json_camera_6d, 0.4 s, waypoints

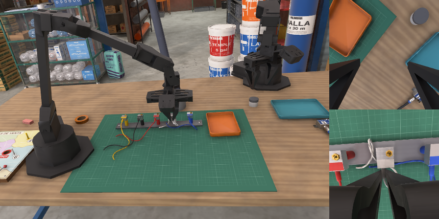R 25 32 865, 9 83 56, 99 -3 -12, 4. L 318 -86 821, 5 87 49, 86 -29 43, 66. Camera 484, -9 -88 -47
{"right": {"position": [0.025, 0.032, 0.865], "rotation": [0.079, -0.562, 0.823, 0.993, -0.029, -0.116], "gripper": 0.004}, "left": {"position": [0.318, -0.086, 0.821], "rotation": [-0.513, -0.397, 0.761, 0.857, -0.289, 0.427], "gripper": 0.066}}

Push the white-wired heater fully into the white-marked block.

{"right": {"position": [0.024, 0.030, 0.868], "rotation": [0.072, -0.564, 0.823, 0.994, -0.031, -0.108], "gripper": 0.020}, "left": {"position": [0.318, -0.085, 0.821], "rotation": [-0.513, -0.397, 0.761, 0.857, -0.289, 0.427], "gripper": 0.066}}
